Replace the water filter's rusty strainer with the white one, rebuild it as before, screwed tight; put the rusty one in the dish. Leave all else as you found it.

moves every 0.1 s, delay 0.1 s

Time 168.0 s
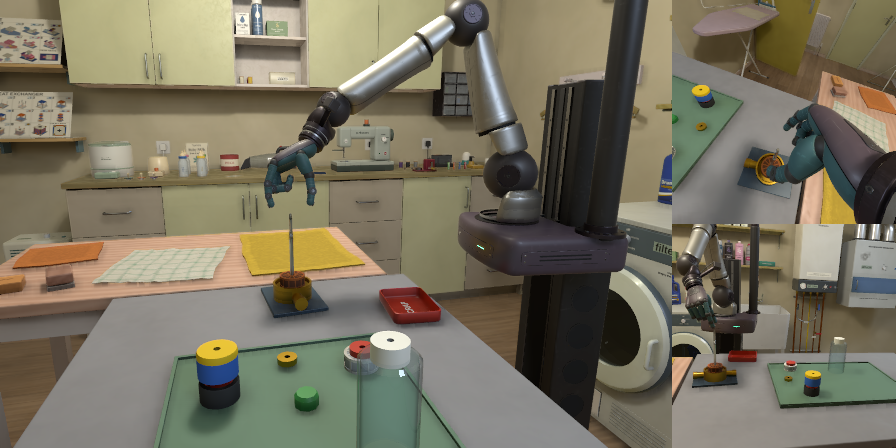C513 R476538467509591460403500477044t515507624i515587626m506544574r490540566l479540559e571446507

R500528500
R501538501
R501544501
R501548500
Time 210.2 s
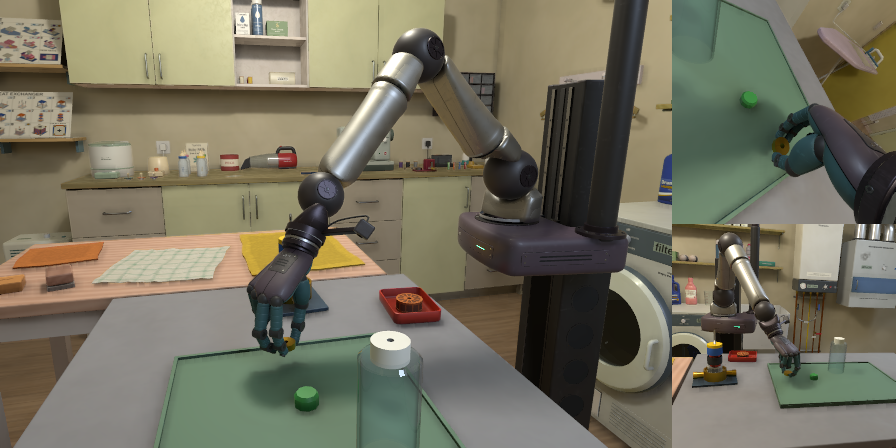C513 R480579400500600500444500417022t515528624i524563625m506565625r491540560l479540554e540468470

R499448536500490500500t501519494i498491497m500490496l500501498
R498448542500490500500t501520494i498490497
R498450547500490500500r499501499
R498453551500490500500m500489496r499501499l500501499
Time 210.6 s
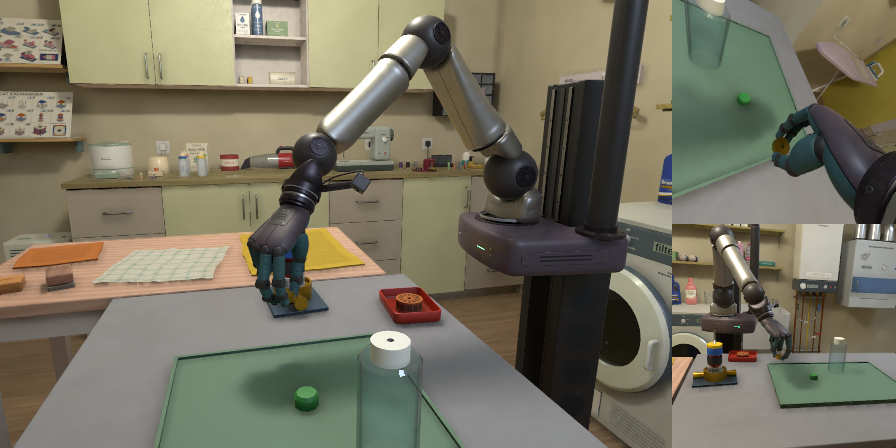C513 R479563410500600500452500412021t515528624i524563625m506565625r491541557l479540552e545460482

R498456553500489500500
R498458556500489500500
R498460557500489500500r500502499
R498463559500489499500
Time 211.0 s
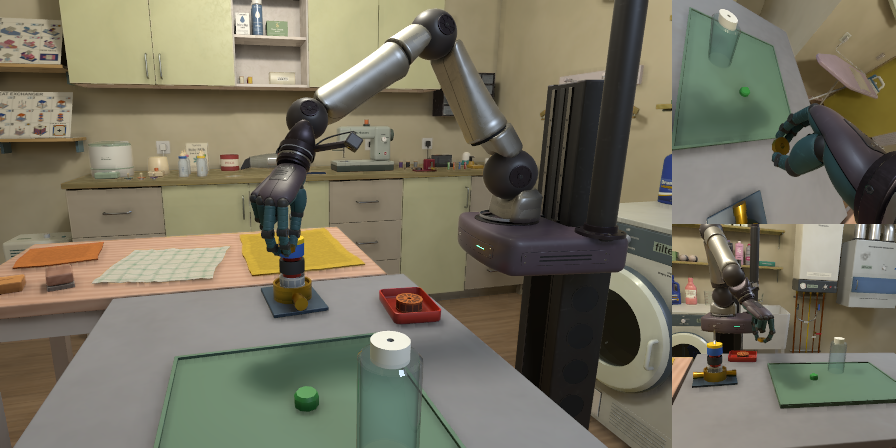C513 R478548426499600500463500407021t515528624i524563625m506565625r490542557l478541551e551454494

R498467560500489499500
R497471562500489499500
R497477563500490500500
R497486559500491500500
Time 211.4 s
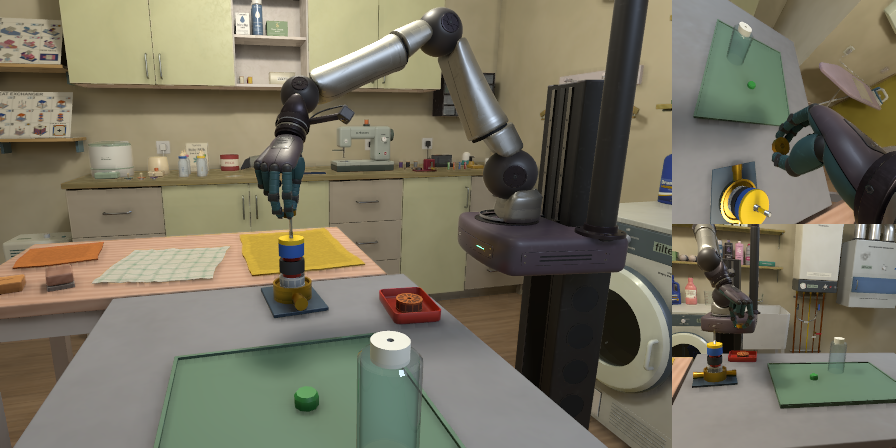C513 R477537445500600500475500403021t515528624i524563625m506565625r490543556l478541551e557452503

R498498551500492500500
R499508538500493500500
R500513525500495500500
R501512514500496500500
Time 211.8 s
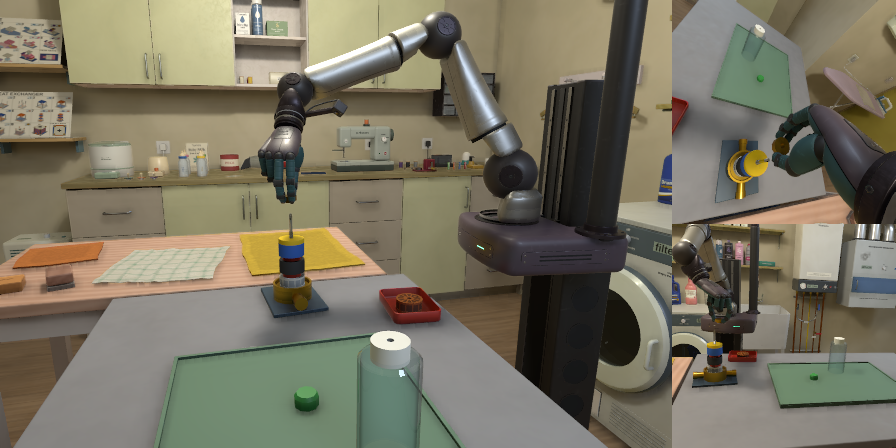C513 R476535463499600500484500401021t515528624i524563625m506565625r490543556l478541551e557452510

hold
R501502502501499499500
hold
hold
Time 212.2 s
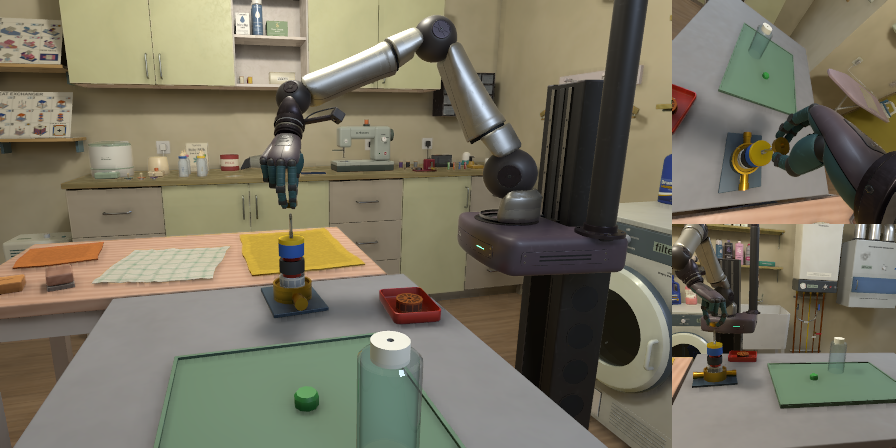C513 R476538466500600500488500401021t515528624i524563625m506565625r490543556l478541551e556454512

hold
hold
R502501501
R502502501
R502504501
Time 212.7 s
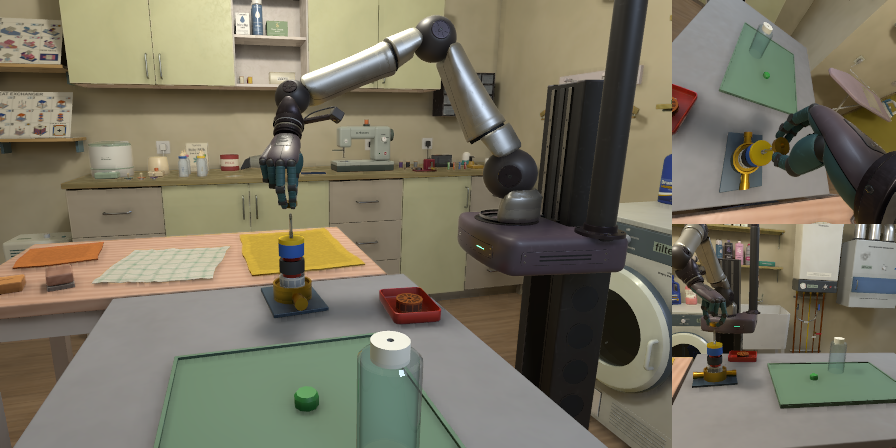C513 R476538466500600501488501401021t515528624i524563625m506565625r490543556l478541551e555454511

R502505500
R502506500
R501506500
R501506501
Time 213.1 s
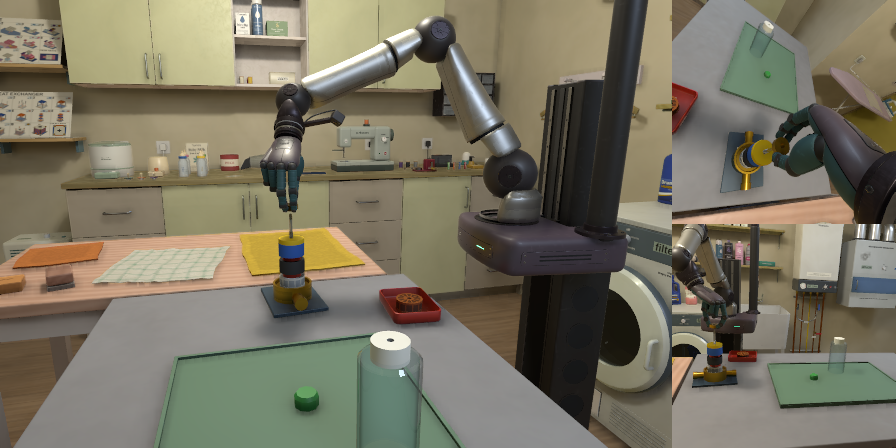C513 R476540466501600501488501401021t515528624i524563625m506565625r490543556l478541551e555454512

R501506501500500501500
R501506501
R501506500
R501506500
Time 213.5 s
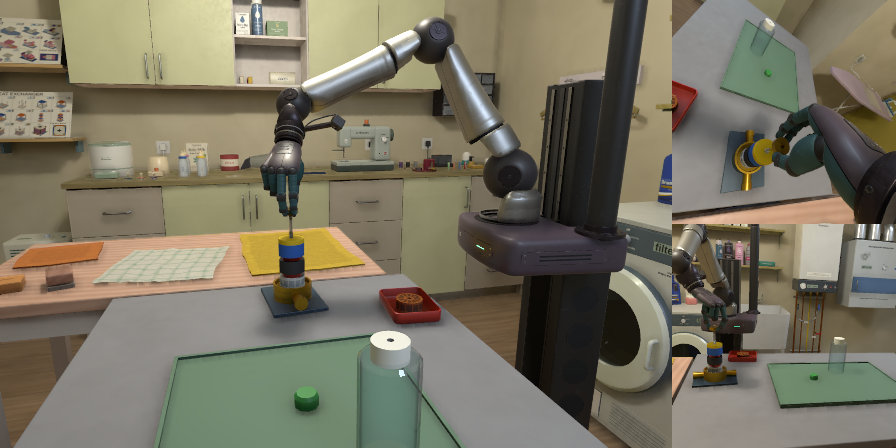C513 R476542466500600501488501401021t515528624i524563625m506565625r490543556l478541551e554454512

R501507500
R501507501
R501507501
R501506501
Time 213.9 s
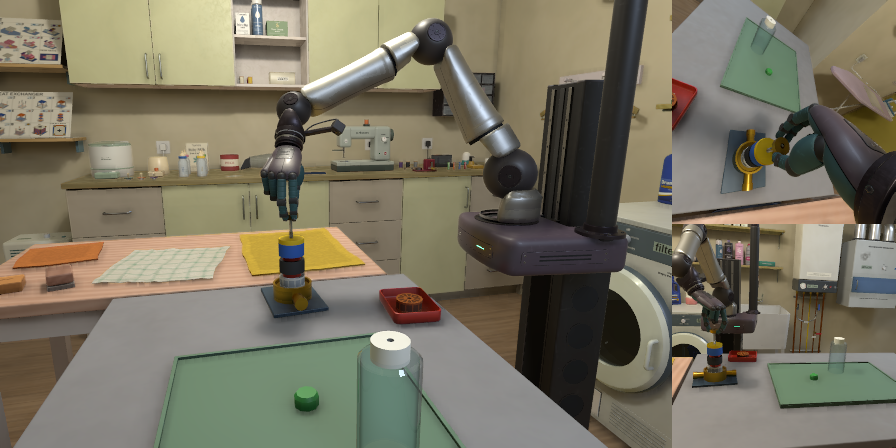C513 R476545466500600501488501401021t515528624i524563625m506565625r490543556l478541551e554455512

R501506501
R501506501
R501506501e497501498
R501506501
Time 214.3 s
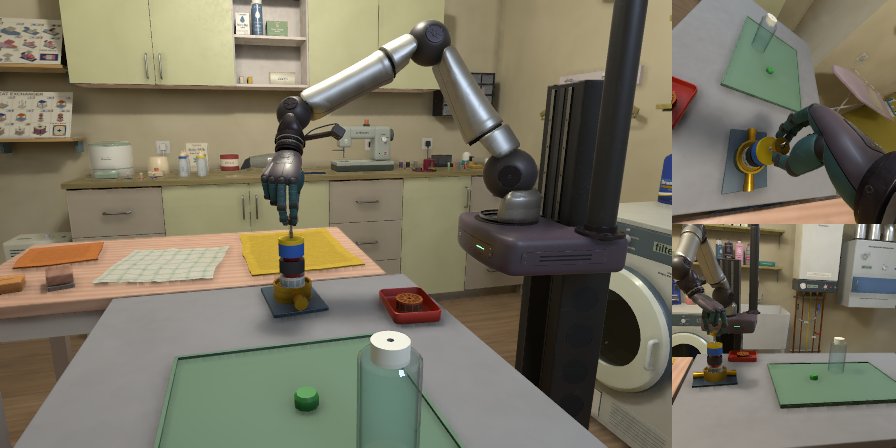C513 R476547466500600500488500401021t515528624i524563625m506565625r490543556l478541551e553456513

R501506500
R501507501
R501507501
R501507501
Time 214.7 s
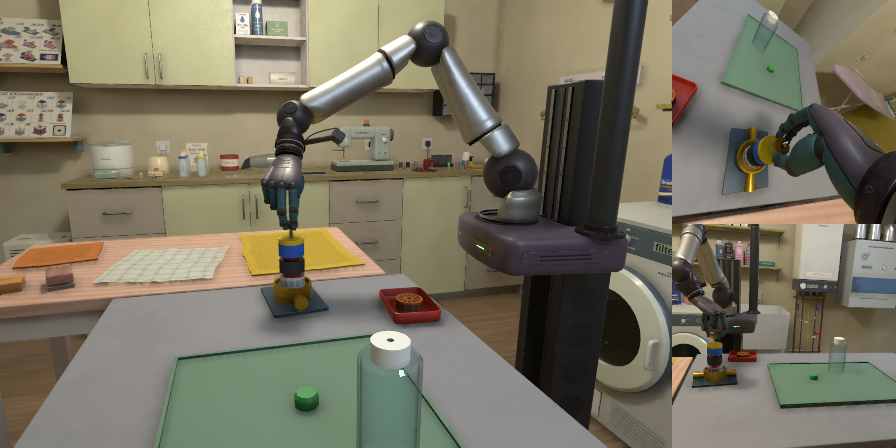C513 R476549466500600501488500401021t515528624i524563625m506565625r490543556l478541551e552456512

R501506501
R501506500
R502507501
R501497501
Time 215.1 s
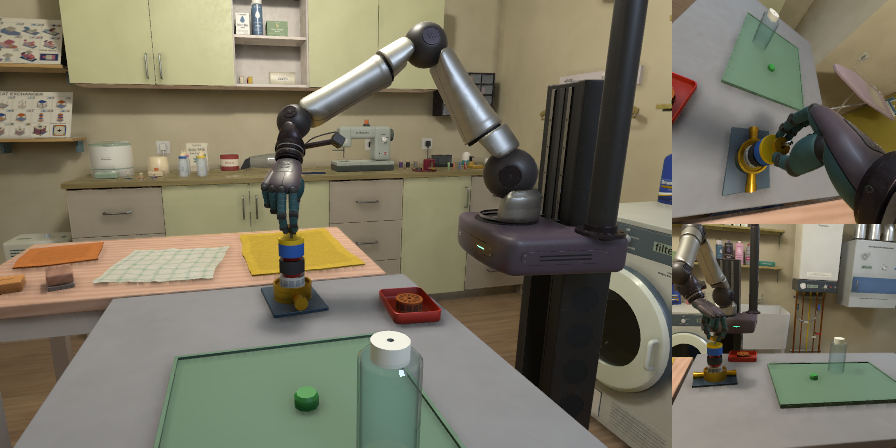C513 R476552466500600500488500401021t515528624i524563625m506565625r490543556l478541551e551457513

hold
hold
hold
hold
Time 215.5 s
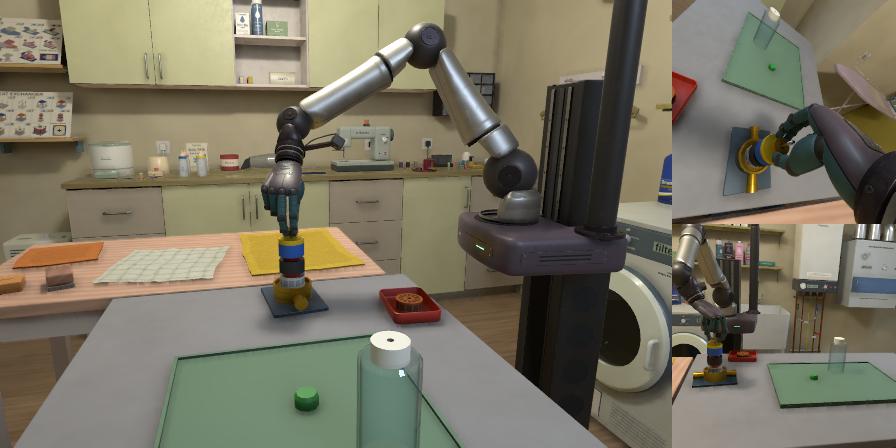C513 R476552466500600501488501401021t515528624i524563625m506565626r490543556l478541551e551457513

hold
R501500501
R501501501
R501502501
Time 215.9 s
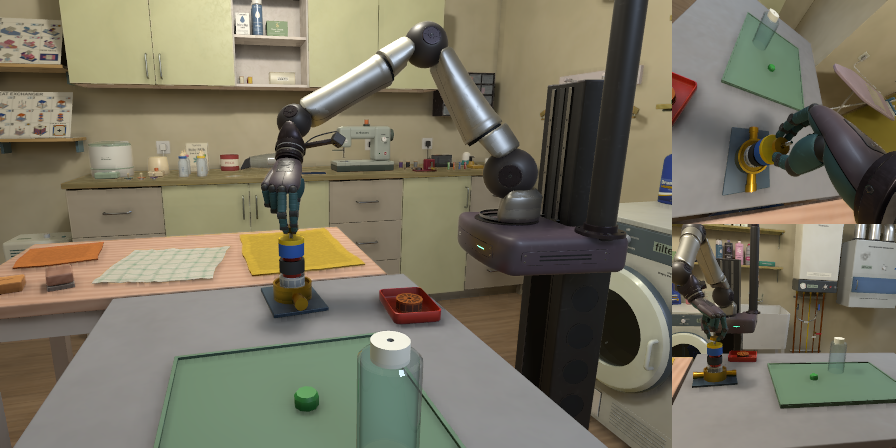C513 R476551466500600500488500401021t515528624i524563625m506565626r490543556l478541551e551457513

R501503501
R501503501
R501502501
R501502501m500488494
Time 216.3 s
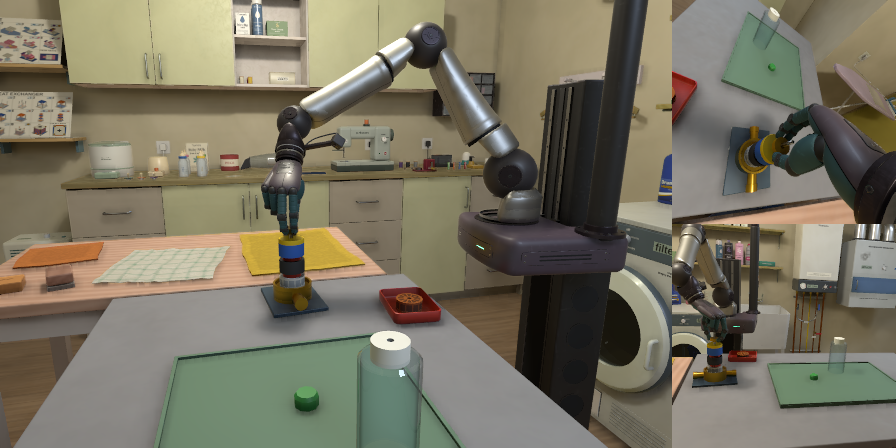C513 R476552466500600500488500401021t515528624i524563625m506566626r490543556l478541551e551457513

R501502501
hold
R501502501
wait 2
R501501501500513500500
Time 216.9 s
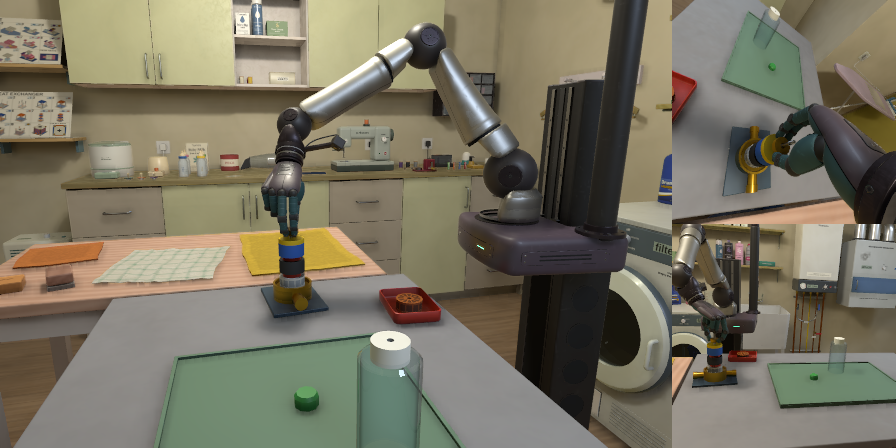C513 R476553466500600500488500401021t515528624i524563625m507565625r490543556l478541551e550457513

R501501501500527500500
R501501501500545500500
R501501500500557500500
R501501501500559500500
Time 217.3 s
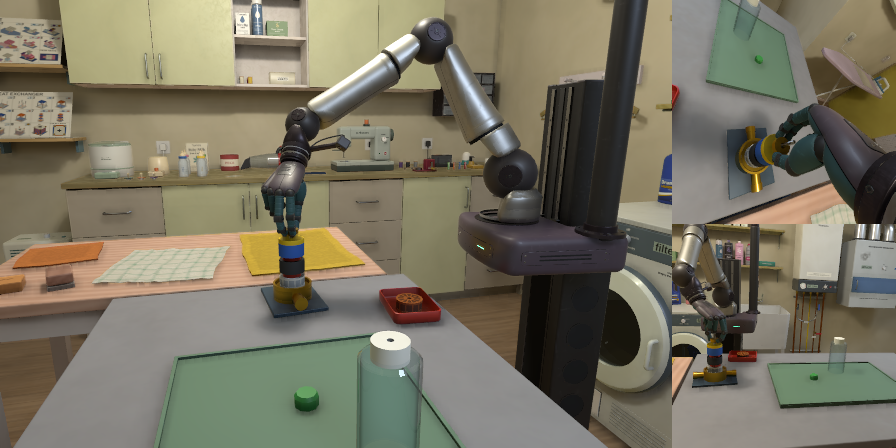C513 R476553466500600501465501406021t515528624i524563625m507565625r490543556l478541551e555454511

R501502501500554500500
R501502501499549501500
R501501501499544501500
R501501501500540501500e517494454
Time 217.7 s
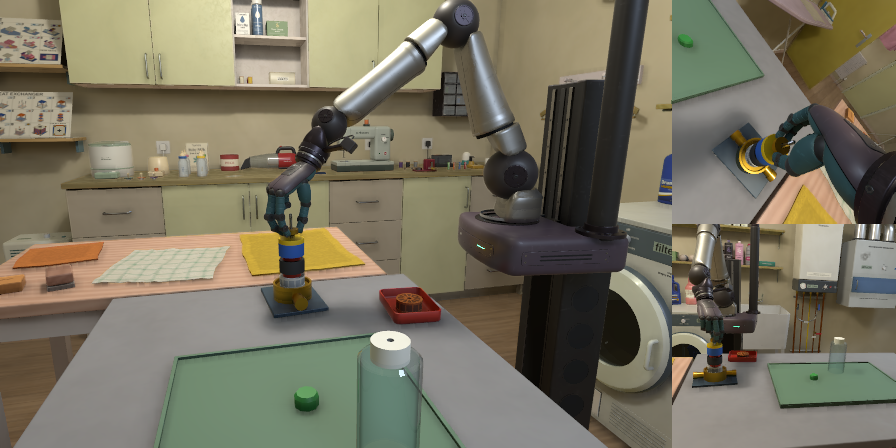C513 R476553466501600501417501444021t515528624i524563625m507565625r490543556l478541551e565447499

R500501501500537500500
R500501501500535500500e513501450
R501501501500536500500
R501501502500539501500e513509444
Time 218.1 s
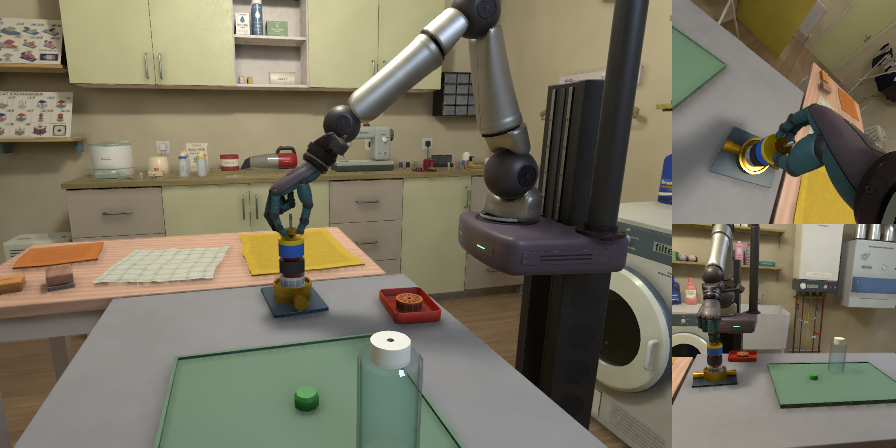C513 R476553465501600500401501484021t515528624i524563625m507565625r490543556l478541551e570446484

R500501502501542501500
R500501502501546501500
R500501502501554500500
R500500503501563500500t503520494m499489496
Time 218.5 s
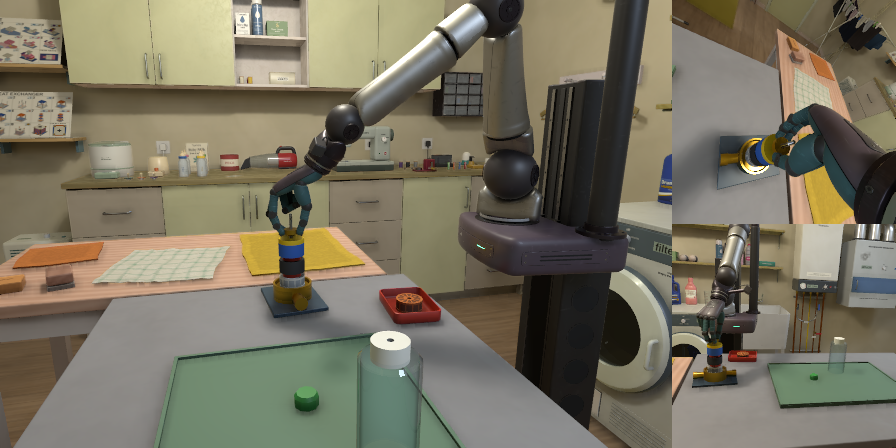C513 R476553466501600499404501528021t515528624i524563625m507565624r490543556l478541551e574449465

R500500503501570500500
R501500502501573501500
R501500502501573501500
R501500502501573500500
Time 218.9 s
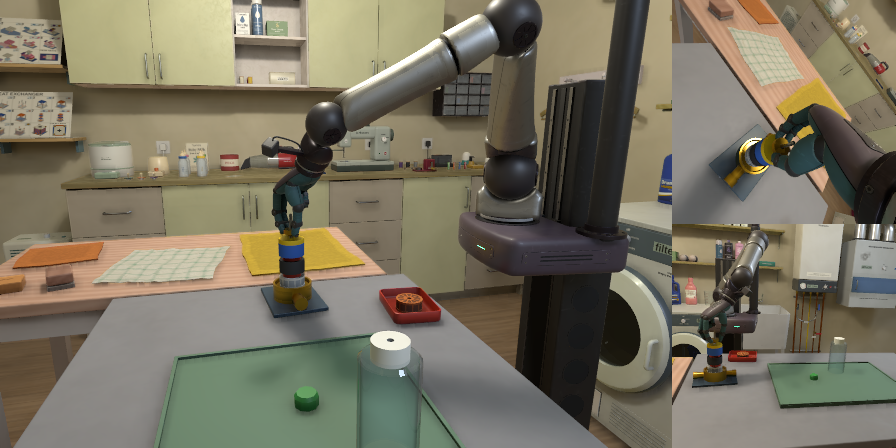C513 R475553466501600498448502585021t516527624i524562625m506564624r490543556l478541551e572462444

R501500502501573499500
R501500502500574499500
R502500502500574499500
R502500502500571499500
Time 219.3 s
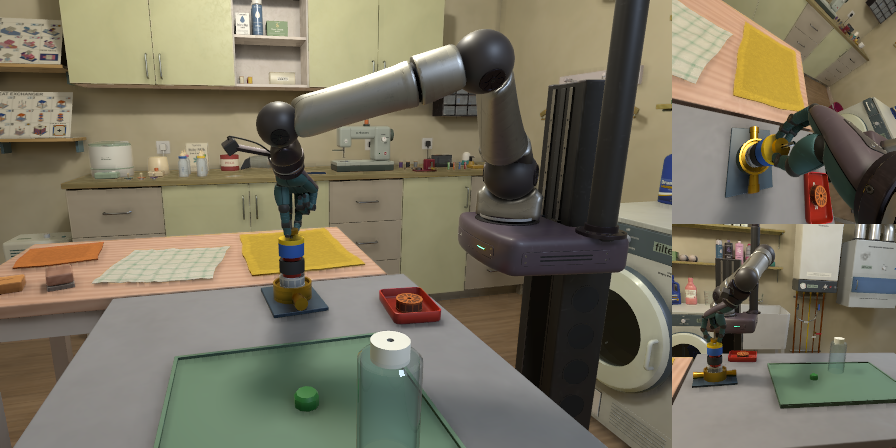C513 R475553466499600499527501596021t515527624i524562625m506564625r490543556l478541551e557478437

R502500502500562499500
R502500502500549499500
R501500502499531499500
R501500501499516499500
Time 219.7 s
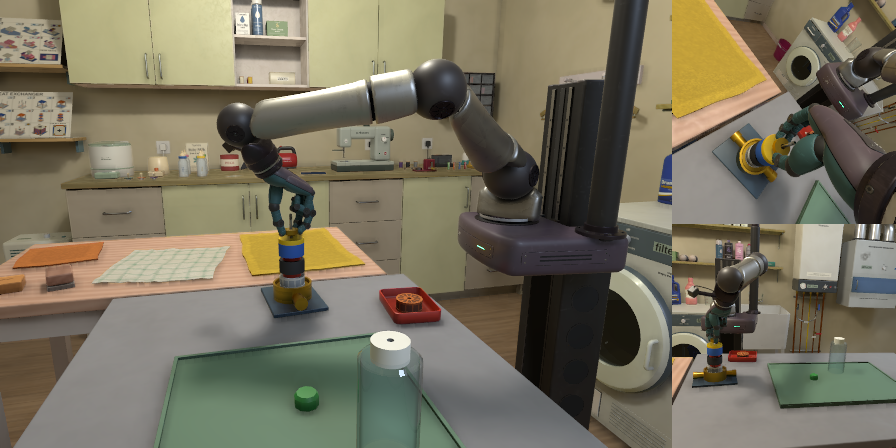C513 R476553467499600500583501555021t514527624i524562625m506564625r490543556l478541551e542487442

hold
hold
hold
Rt503520494i499493497m500490496
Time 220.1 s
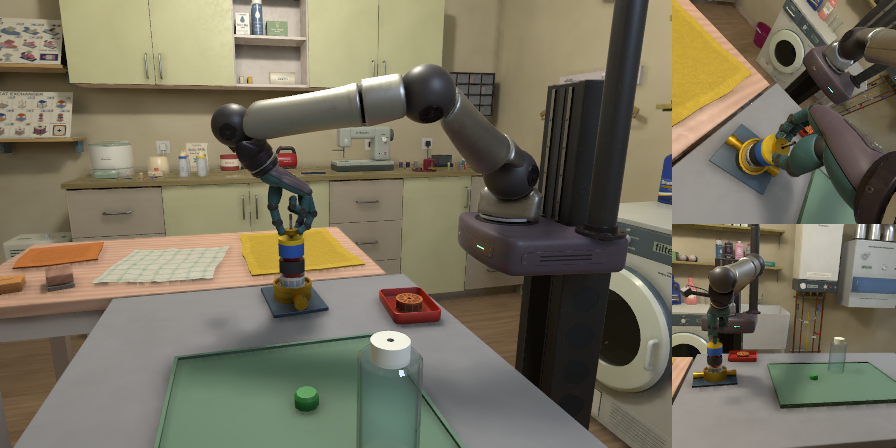C513 R476553466499600500590501543021t514527624i524562625m506564625r490543556l478541551e539488445

R501500502500499500500t501510498i499496499m500495499
R501500502500496500500t500499500i500501500m500501500
R501500502500485500500t500497500i500502500m500502500
R501500501500472500500t500496500i500504500m500504500
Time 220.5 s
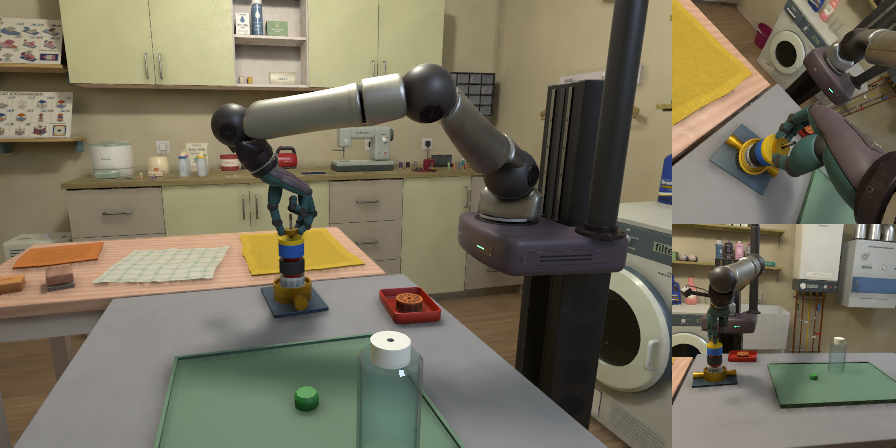C513 R476553467499600499589501545024t514526625i524563625m506566625r490543556l478541551e539488445

R501500500500455501500t500494500i500508500m500507500r500498502l500499501
R501499500500441501500t501496500m500505500r500497504l500499503
R501498500500432500500t501498500i500505500r500498507l501497504
R501498501501428500500r500499506l501499506
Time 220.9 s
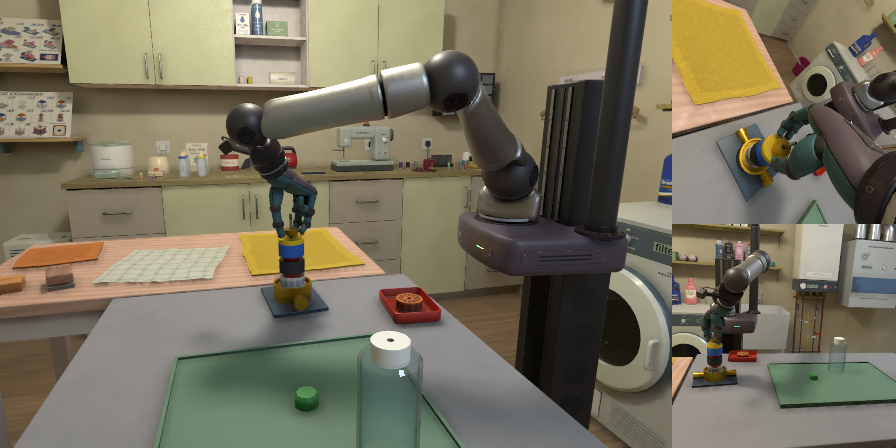C513 R476553467499600498556502583036t515521624i524570625m506572625r490541559l478540553e547483440

R501499501501427500500t500501500r500499504
R502499500501426501500r500500502l500500502
R502499500501426501500r500500502l500500502
R502500500501426501500r500500502
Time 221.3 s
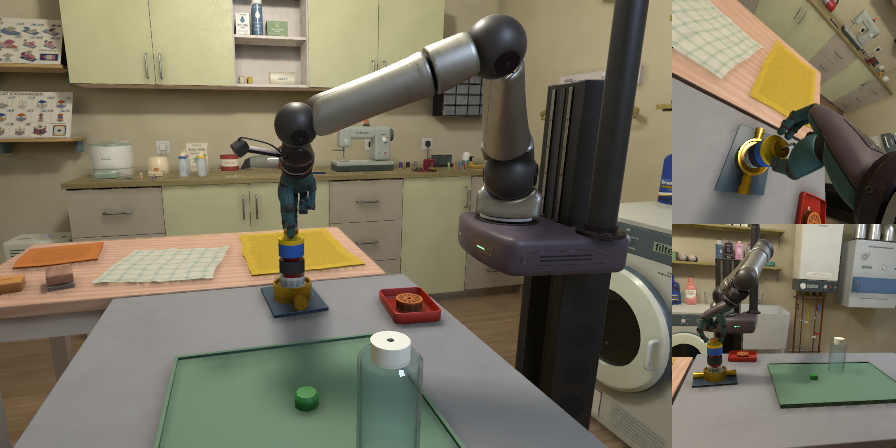C513 R475553467500600498478502598036t515521625i524571625m506572625r490540564l479539558e565470439

R502500499501426501500l500500502
R502500499500428501500
R502499499500437502500
R502498500499448502500
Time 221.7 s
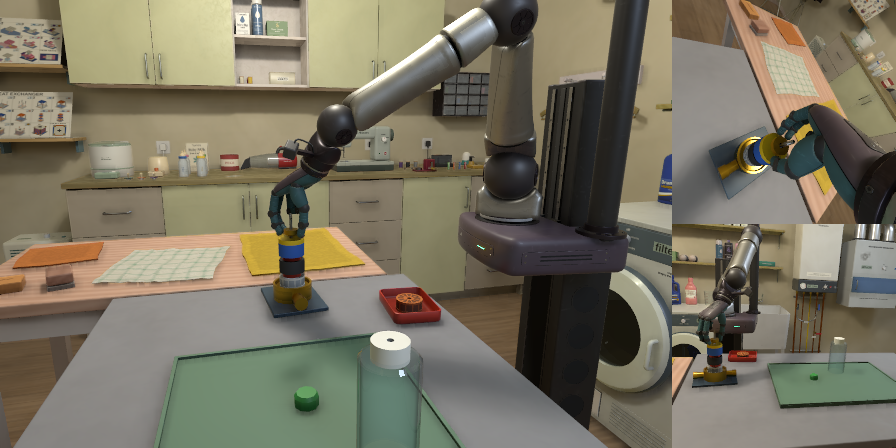C513 R476554467502600499414502551036t515521625i524571625m506572625r490540566l479539560e574455454

R501497500499457502500e494481558
R501497501499461502500
R501497501500464502500e490491554
R500497502500466502500e489495553
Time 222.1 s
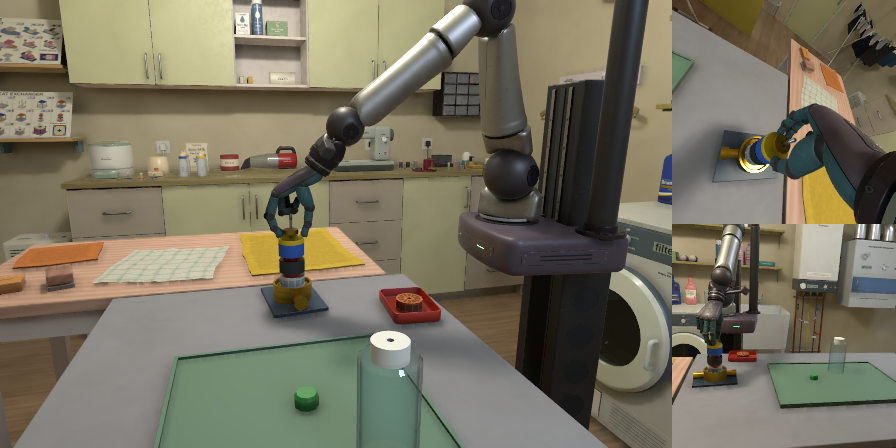C513 R476554466501600500400501503036t515521625i524571625m506572625r490540566l479539560e572447474

R500497502500467501500e488498549
R501498502499467500500e487501547
R501498501499464500500
R500498500499460501500
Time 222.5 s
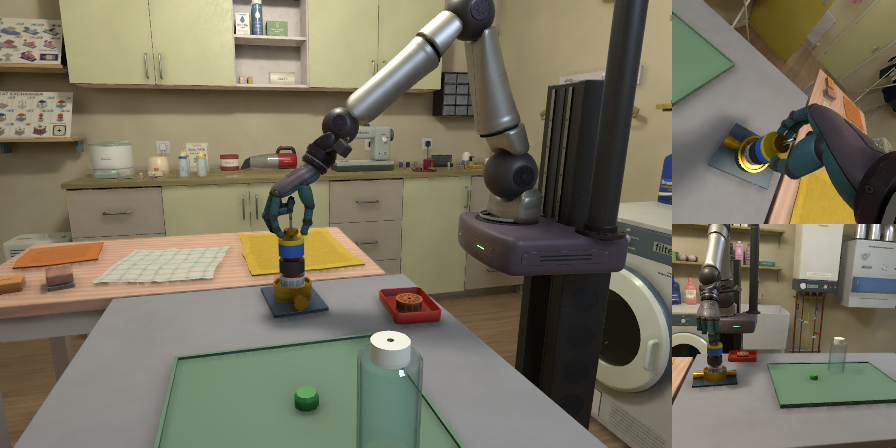C513 R476554467501600501406501466036t515521625i524571625m506572625r490540566l479539560e568446490

R500497500499456501500
R500497500499449501500
R500498501499440501500
R500499501499433501500e457531536
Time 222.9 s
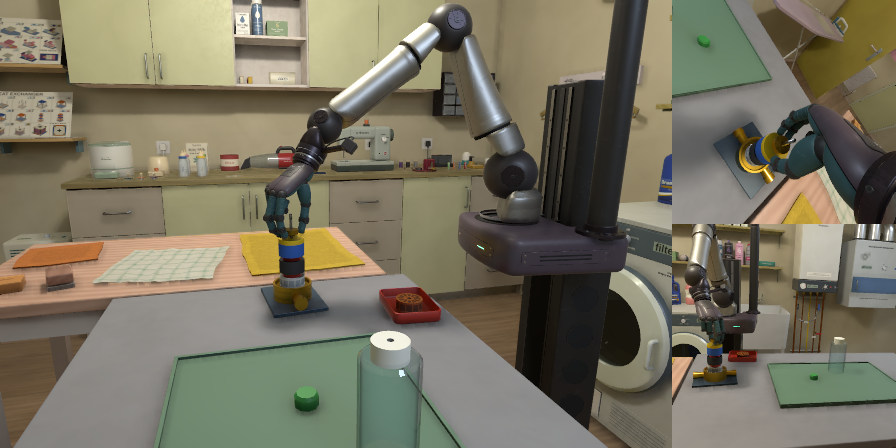C513 R476553466501600501435501424036t515521625i524571625m506572625r490540566l479539560e562449505

R501499502499428500500
R501500502499427500500
R502500502499426500500
R501501502500426500500
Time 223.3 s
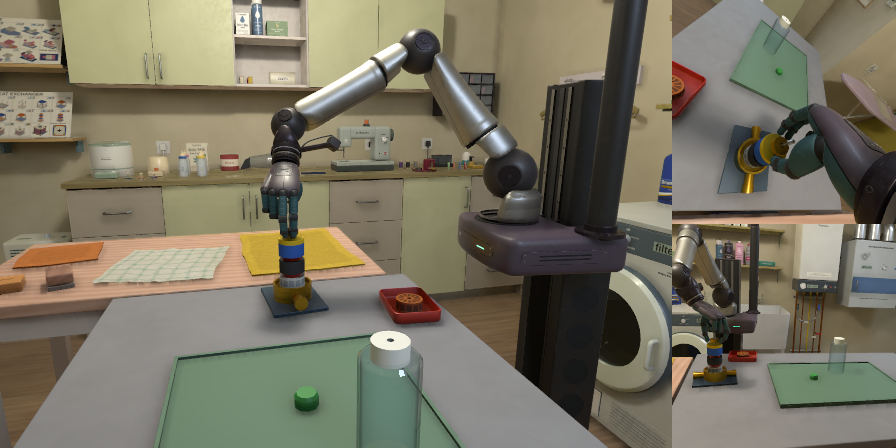C513 R476553466499600500508500400036t515521625i524571625m506572625r490540566l479539560e548460515

R502501502501426500500
R501501502501427499500
R501501501502427499500
R501501501502432499500
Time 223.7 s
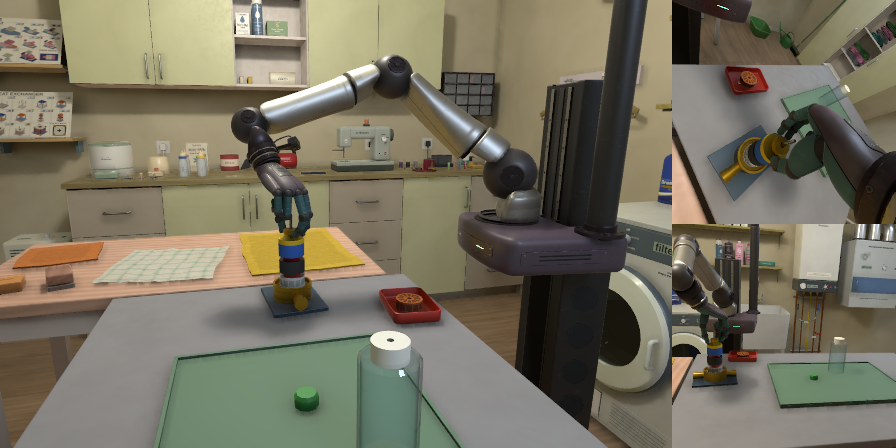C513 R476553466499600498579500439036t515521625i524571625m506572625r490540566l479539560e532474513

R501501500502442500500
R502500500502458500500
R502500500502475500500
hold
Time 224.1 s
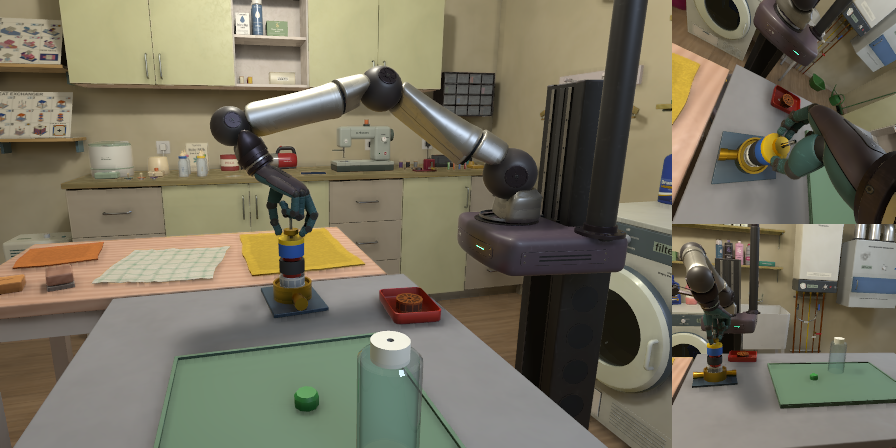C513 R476553466500600499600500496036t515521625i524571625m506572625r490540566l479539560e525481503

hold
hold
hold
R500500501500501500500t500506500i500496500m500495500
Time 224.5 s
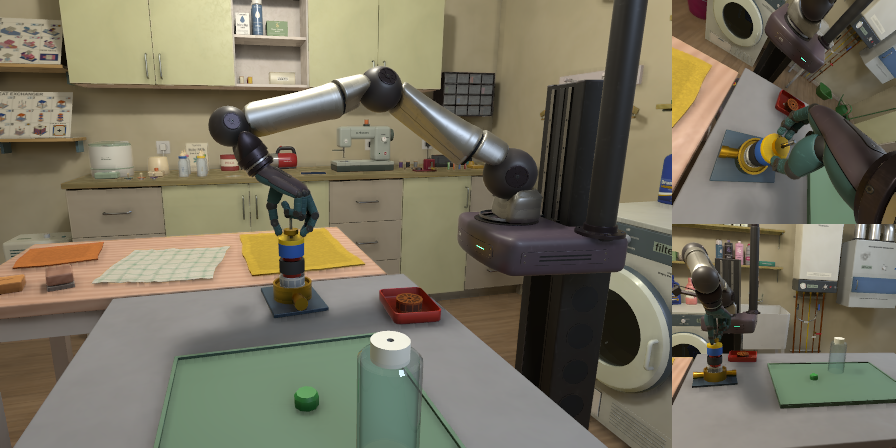C513 R476553466500600499600500502036t515521625i524571625m506572625r490540566l479539560e524482501

R500500501500502500500
R500500501500503500500m500495500
R501499501500506500500t500500499i500496500m500495500
R501499501500516500500t500499500i500496500m500495500
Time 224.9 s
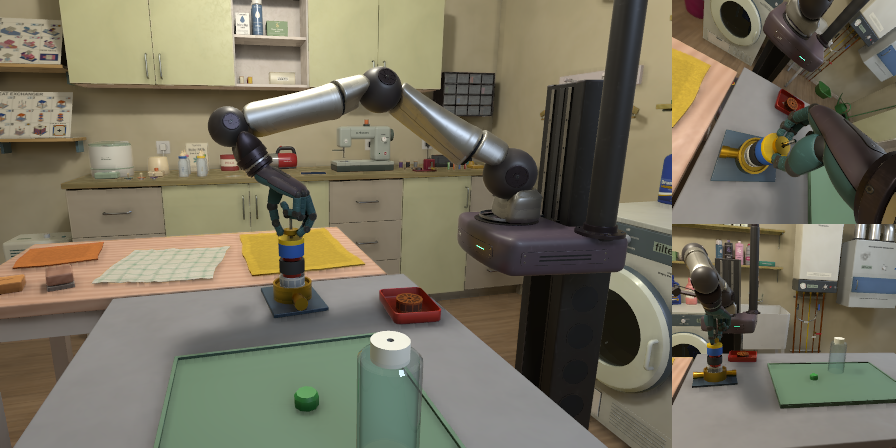C513 R476553466500600500600500500027t515526625i524568625m506567625r490540566l479539560e524482501

R502499501500529500500i500496500m501500500
R501499501500546500500i500501500m500499499
R501499501500559500500t501508498i499498499m500496498l500500499
R501499500499567500500t501515496i499494498m499491497r500500497l501500497
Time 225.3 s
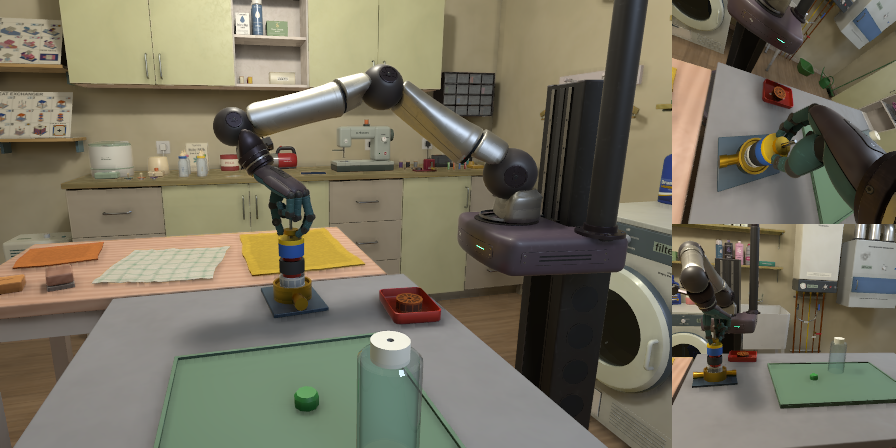C513 R476554466500600500594500465027t515524625i524566625m507566625r490540566l479539560e526480505

R501499500499571500500t502520494i499491497m499489496
R500499501499573500500t501518495r500500497
R500498501499574500500i499492498m500489496r500500497l501500497
R500498501499574500500t500512497i499495499m500492497
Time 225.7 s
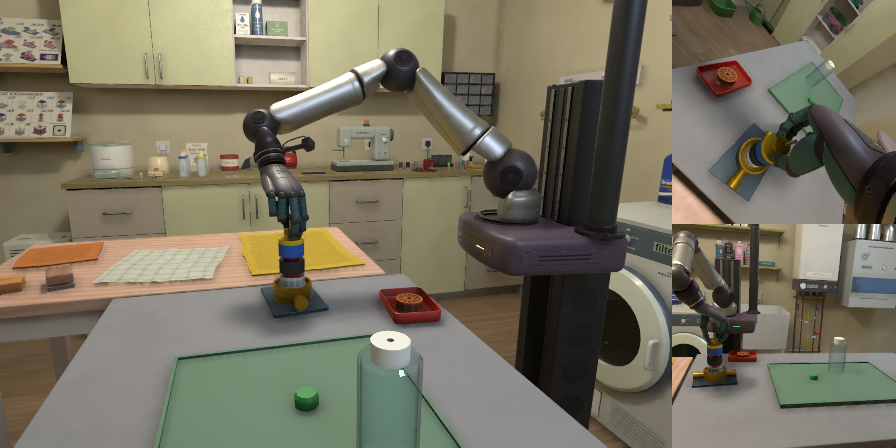C513 R476554466500600500541500409022t516528624i524564624m506565625r490540563l479539557e536470515

R500499501500574501500r500500497
R500499501500573501500r500500497l500500498
R500499502500572501500t500514496m500491497l500500498
R500499502500564501500t500516495i499493498r500501498l500501498
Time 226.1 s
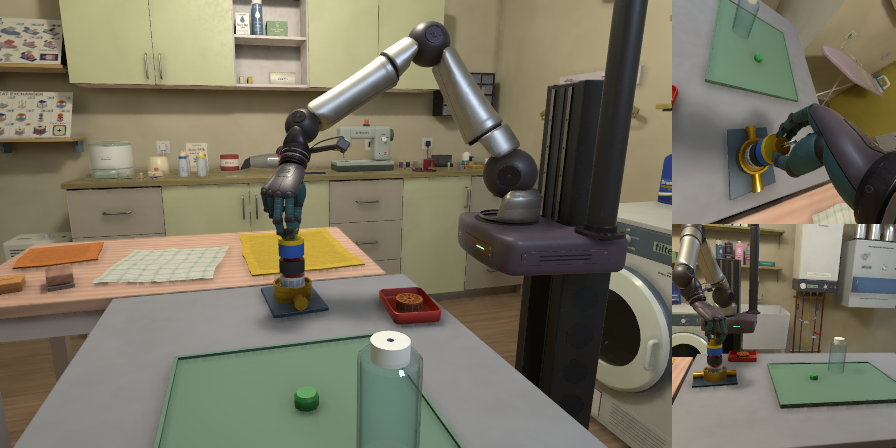C513 R476554466501600501461501408022t516527624i524564625m506565625r491540559l479539554e553456514

R501499502500555501500t501518495i499492498m499489496
R501499502500548501500m499489496r499501499l500501499
R501499502500543501500t500515496i499493498m499490496r499501499l500501499
R501499502500538501500t500517495i498492498m500489496e518493452
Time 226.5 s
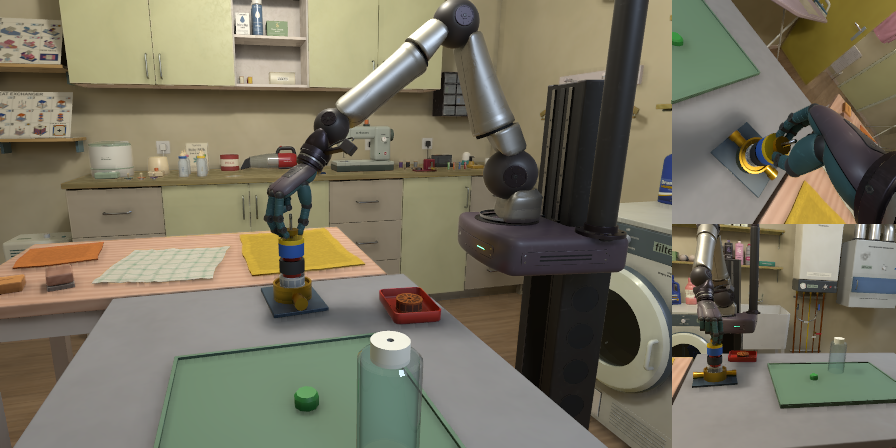C513 R476554466501600500414501449021t516528624i524564625m506565625r490540558l479540552e564448501

R501499502500535501500r500501499l500501499
R501499502500533501500r500501499e513500451
R501499502500533500500
R501500502501536500500e512507446
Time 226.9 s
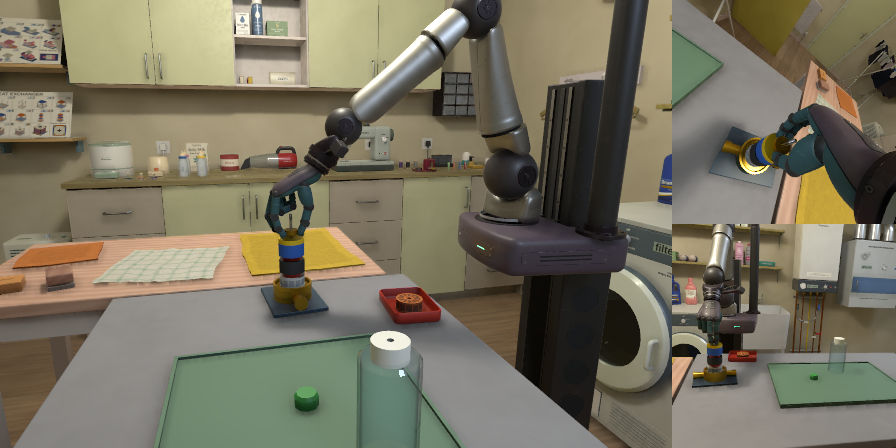C513 R476554466500600499401500487022t516528624i523564625m507565625r490542556l478541551e570446485

R501499502501539500500i499491497r500502499
R501499502501541500500
R500499502502549500500
R500499502502559500500e500532431
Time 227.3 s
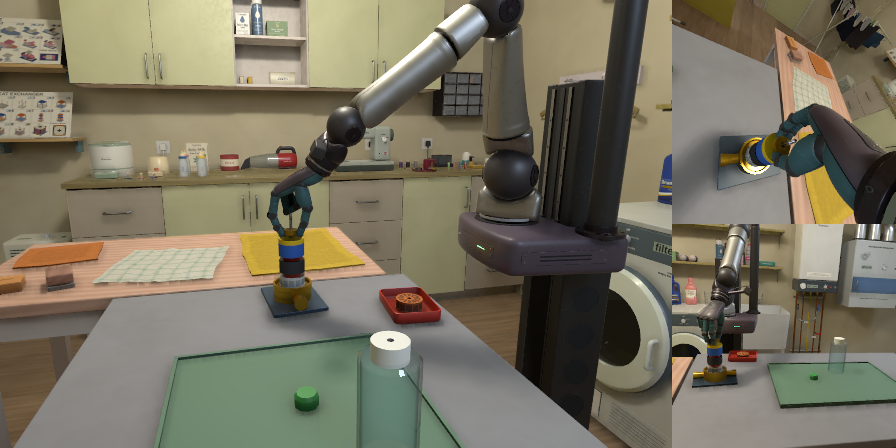C513 R476554466500600499405501530022t516528624i524564625m507565625r490543556l478541551e574449468

R501499502502567500500
R501499502501571500500
R501499502501572500500
R502499501501573500500
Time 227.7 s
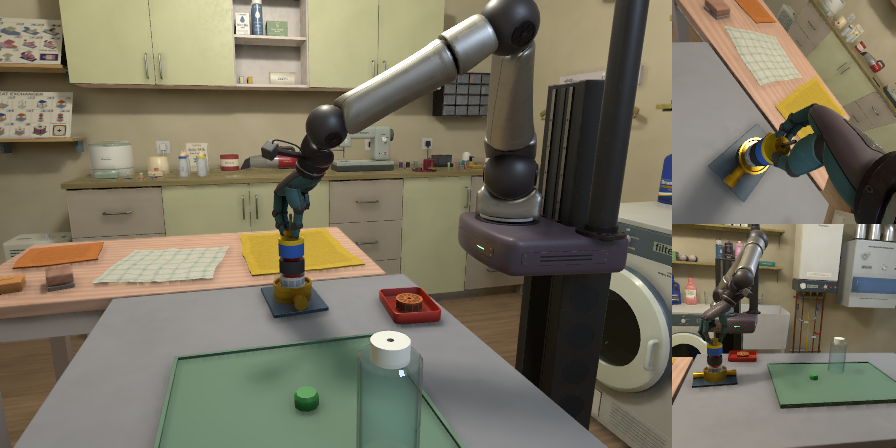C513 R476554466500600499449501586022t516527624i524563625m507564625r490543556l478541551e572460447

R502499501500573500500
R502499501500573499500t499518494i499494498
R502499501499573499500
R501499501499573499500
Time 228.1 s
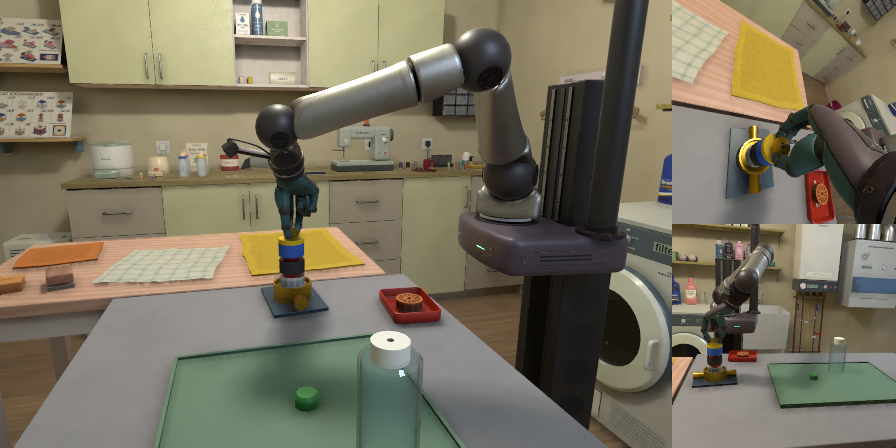C513 R476554466499600500529500596022t515527624i524563625m507565625r490543556l478541551e559475438

R501499501499566499500
R501499501499555498500
R501499501499537498500
R501499501499521499500t500517495
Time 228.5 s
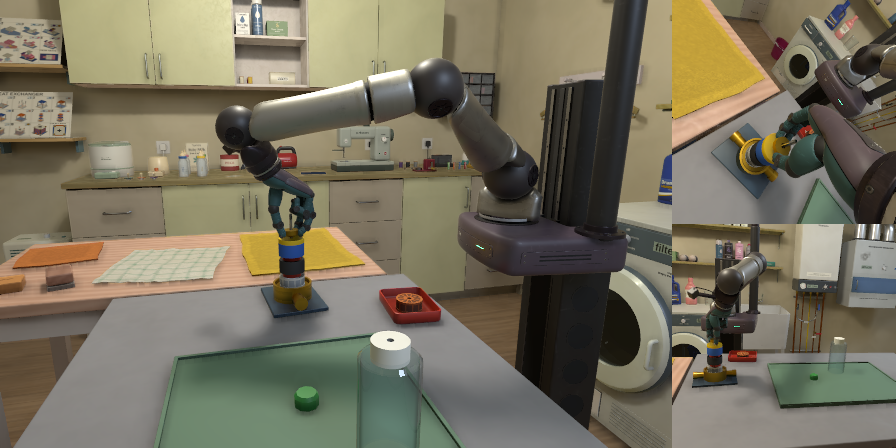C513 R476554466499600501585500553022t514527624i524563625m507565625r490543556l478541551e542486443

Rt500512497i499496499m499492497
hold
hold
R501499500
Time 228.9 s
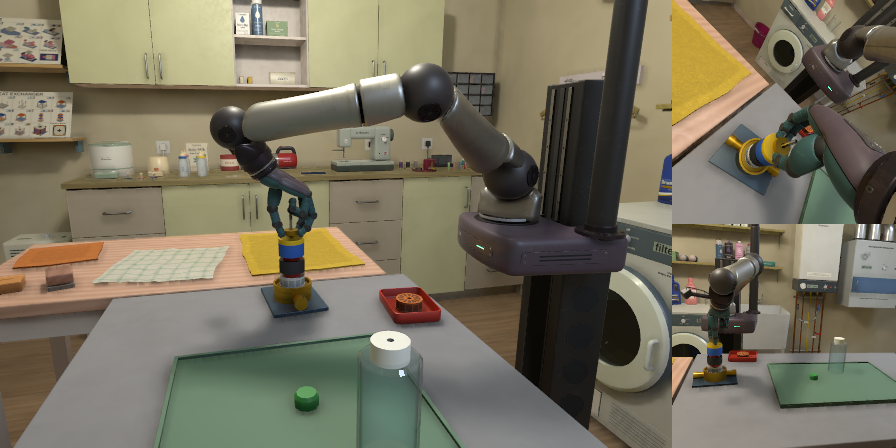C513 R476554466500600500591500542022t514527624i524563625m506565625r490543556l478541551e538487446

Rt500509498i499497499m500494498
R501499500499498500500t500502500i500499500m500499500
R501499500500493500500t500498500i500501500m500502500
R501499500500482500500t500496500i500503500m500504500
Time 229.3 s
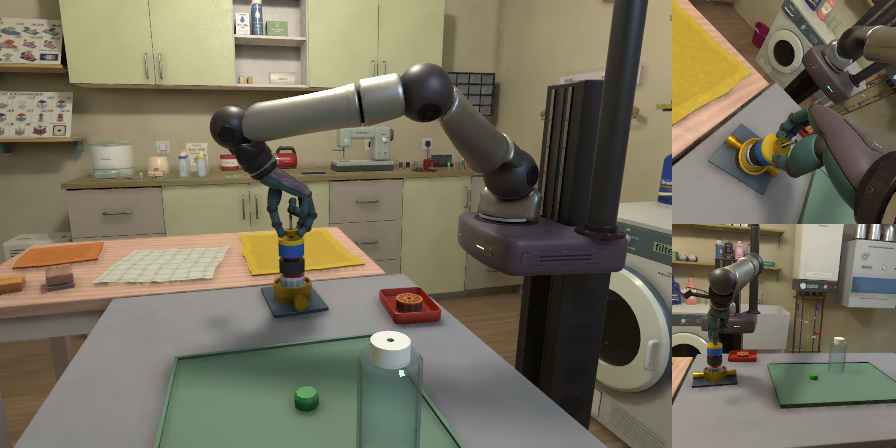C513 R476554466500600500590500543024t515526624i524564625m506566626r490543556l478541551e538487446

R501499500500468500500t499495500i500506500m500507500r500499501l500500501
R501499501500452500500t500495500i500507500m500506500r500498504l500499503
R501499502500439501500t500498500m500503499r500499503e545476477
R501499502500431500500i500502500r500498506l501498506
